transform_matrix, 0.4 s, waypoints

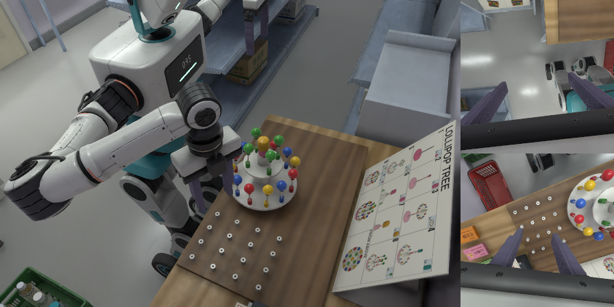R 379 -327 231, 0 1 -100, 54 84 1, 61. L 250 299 259, 0 0 -100, 0 -100 0, 128. Base. Camera 612 -690 823, -31 61 -73, 92 40 -6
right matrix: -0.842 0.540 0.003 0.379 0.540 0.842 0.008 -0.327 0.002 0.008 -1.000 0.231; gripper: 0.061
left matrix: 1.000 0.000 0.000 0.250 0.000 -1.000 -0.001 0.299 0.000 0.001 -1.000 0.259; gripper: 0.128
base: 0.000 0.000 0.000

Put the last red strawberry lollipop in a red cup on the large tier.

right matrix: -0.841 0.541 0.003 0.379 0.541 0.841 0.005 -0.327 0.000 0.006 -1.000 0.228
left matrix: 1.000 0.001 0.000 0.250 0.001 -1.000 -0.001 0.299 0.000 0.001 -1.000 0.259
